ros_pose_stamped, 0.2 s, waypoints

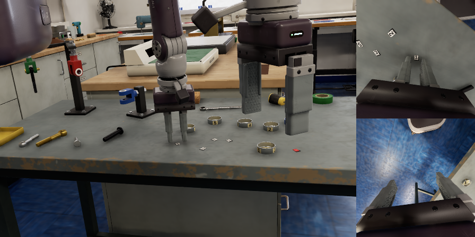R 412 -176 181, 0 0 -100, 0 100 0, 94. L 406 220 21, 3 9 -100, -96 29 0, 24. Camera 142 -570 333, 31 90 -31, 93 -35 -8
right_pose: {position: {x: 0.4118, y: -0.1759, z: 0.1807}, orientation: {x: 0.000, y: 1.000, z: 0.000, w: 0.002}}
right_gripper: {position: 0.0940}
left_pose: {position: {x: 0.4062, y: 0.2205, z: 0.0211}, orientation: {x: -0.594, y: 0.803, z: 0.028, w: 0.037}}
left_gripper: {position: 0.0240}

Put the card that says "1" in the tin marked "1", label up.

right_pose: {position: {x: 0.4117, y: -0.1759, z: 0.1807}, orientation: {x: 0.000, y: 1.000, z: 0.000, w: 0.002}}
left_pose: {position: {x: 0.4053, y: 0.2213, z: 0.0202}, orientation: {x: -0.622, y: 0.782, z: 0.030, w: 0.035}}
